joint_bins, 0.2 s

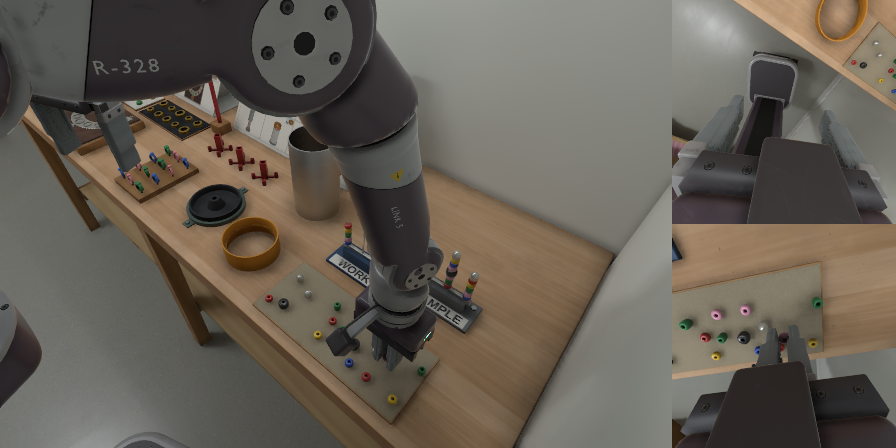R joints 46 52 32 79 -1 17 -26, 339 -479 47, 0 0 -100, -34 -94 0, 13. L joints -40 24 7 110 0 39 40, 346 -54 293, 0 0 -100, 0 -100 0, 94. Torso joints 870. Base. Camera 50 -518 592, 66 27 -70, 37 -93 -1

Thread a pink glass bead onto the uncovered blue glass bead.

115 112 125 137 128 138 141 27 128 128 128 128 128 128 128 255 128 128 128 128
